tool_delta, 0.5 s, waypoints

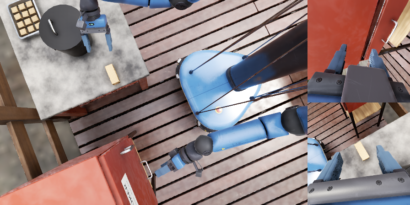R -220 780 280, 3 76 -64, -100 0 -5, 77. L 33 863 -226, -71 46 -53, 43 88 18, 54. Camera 1030, 0 100 7, 100 0 0

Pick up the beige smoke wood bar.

R422501593500500500500 L512608556500500500500
